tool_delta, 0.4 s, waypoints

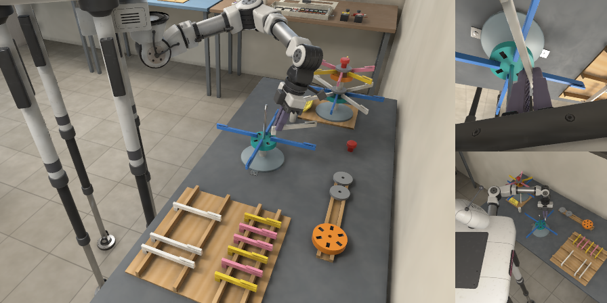R 154 580 883, -28 96 -6, 19 0 -98, 7. Base. Camera 1538, 0 61 79, 100 1 0

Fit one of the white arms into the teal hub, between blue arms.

R520452526494500479493 B500500500
